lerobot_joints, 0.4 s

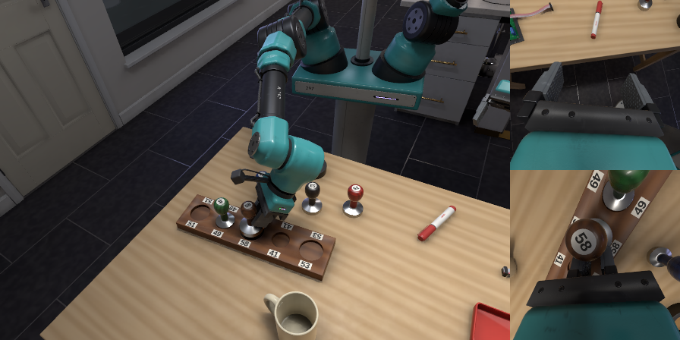R joints -11 75 34 126 -68 83, 862 -87 65, 31 -44 -84, -82 -57 0, 18. L joints 33 15 123 89 28 32, 481 403 157, 74 -30 -60, -43 -90 -8, 94. Camera 1308 152 716, -64 -33 -70, -38 92 -9
{"right_j1.pos": -11.2, "right_j2.pos": 75.0, "right_j3.pos": 34.4, "right_j4.pos": 126.0, "right_j5.pos": -68.2, "right_j6.pos": 83.0, "right_grip.pos": 19, "left_j1.pos": 33.4, "left_j2.pos": 15.3, "left_j3.pos": 123.3, "left_j4.pos": 88.7, "left_j5.pos": 28.0, "left_j6.pos": 31.8, "left_grip.pos": 100}

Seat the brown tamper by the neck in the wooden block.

{"right_j1.pos": -11.3, "right_j2.pos": 75.7, "right_j3.pos": 33.8, "right_j4.pos": 125.2, "right_j5.pos": -68.1, "right_j6.pos": 83.3, "right_grip.pos": 12, "left_j1.pos": 33.4, "left_j2.pos": 15.3, "left_j3.pos": 123.3, "left_j4.pos": 88.7, "left_j5.pos": 28.0, "left_j6.pos": 31.7, "left_grip.pos": 100}
